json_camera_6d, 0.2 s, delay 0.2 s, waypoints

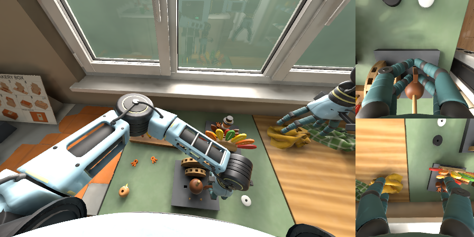R 450 33 430, 0 63 78, -100 -7 6, 112, tips 19 -66 131, 19 66 131, -19 66 131, -19 -66 131. L 151 275 477, 0 63 78, -9 77 -63, 0, tips 19 6 131, 19 -8 130, -19 -9 131, -19 12 131. Base. Camera 633, 0 -63 -78
{"right": {"position": [0.450, 0.033, 0.430], "rotation": [-0.093, 0.775, -0.625, -0.996, -0.072, 0.059], "gripper": 0.112, "thumb": [0.019, -0.066, 0.131], "index": [0.019, 0.066, 0.131], "middle": [-0.019, 0.066, 0.131], "ring": [-0.019, -0.066, 0.131]}, "left": {"position": [0.151, 0.275, 0.477], "rotation": [0.996, 0.073, -0.059, -0.094, 0.775, -0.625], "gripper": 0.000, "thumb": [0.019, 0.006, 0.131], "index": [0.019, -0.008, 0.130], "middle": [-0.019, -0.009, 0.131], "ring": [-0.019, 0.012, 0.131]}, "base": [0.000, 0.000, 0.000]}

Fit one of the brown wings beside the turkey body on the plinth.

{"right": {"position": [0.450, 0.032, 0.431], "rotation": [-0.093, 0.776, -0.624, -0.996, -0.071, 0.060], "gripper": 0.112, "thumb": [0.019, -0.066, 0.131], "index": [0.019, 0.066, 0.131], "middle": [-0.019, 0.066, 0.131], "ring": [-0.019, -0.066, 0.131]}, "left": {"position": [0.151, 0.283, 0.489], "rotation": [0.995, 0.074, -0.060, -0.095, 0.775, -0.625], "gripper": 0.000, "thumb": [0.019, 0.003, 0.129], "index": [0.019, -0.004, 0.129], "middle": [-0.019, -0.003, 0.128], "ring": [-0.019, 0.006, 0.129]}, "base": [0.000, 0.000, 0.000]}
